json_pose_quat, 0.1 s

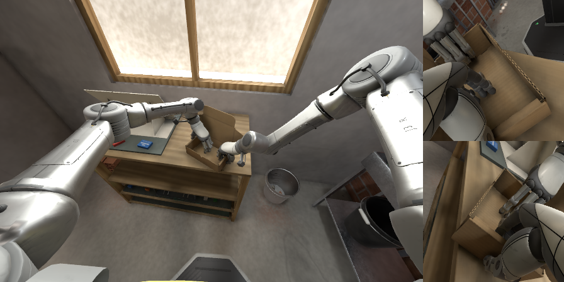R 581 -46 807, 7 -5 -100, 54 84 0, 11, tips 18 45 132, 24 72 134, 6 73 134, -11 73 130. L 684 107 807, 11 14 -98, 56 81 17, 92, tips 10 2 134, 25 -104 136, 6 -109 134, -11 -102 132. Base. Head 3 45. Camera 137 4 1395, 71 4 -71, 6 -100 0
{"right": {"position": [0.581, -0.046, 0.807], "rotation": [0.041, 0.282, 0.958, -0.013], "gripper": 0.011, "thumb": [0.018, 0.045, 0.132], "index": [0.024, 0.072, 0.134], "middle": [0.006, 0.073, 0.134], "ring": [-0.011, 0.073, 0.130]}, "left": {"position": [0.684, 0.107, 0.807], "rotation": [0.029, 0.300, 0.950, 0.082], "gripper": 0.092, "thumb": [0.010, 0.002, 0.134], "index": [0.025, -0.104, 0.136], "middle": [0.006, -0.109, 0.134], "ring": [-0.011, -0.102, 0.132]}, "base": [0.000, 0.000, 0.000], "head": [0.058, 0.781]}

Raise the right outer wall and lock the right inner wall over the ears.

{"right": {"position": [0.582, -0.045, 0.810], "rotation": [0.042, 0.283, 0.958, -0.012], "gripper": 0.000, "thumb": [0.019, 0.069, 0.120], "index": [0.023, 0.059, 0.131], "middle": [0.006, 0.067, 0.132], "ring": [-0.011, 0.070, 0.130]}, "left": {"position": [0.684, 0.108, 0.802], "rotation": [0.030, 0.300, 0.949, 0.092], "thumb": [0.010, 0.001, 0.134], "index": [0.025, -0.103, 0.136], "middle": [0.006, -0.110, 0.135]}}
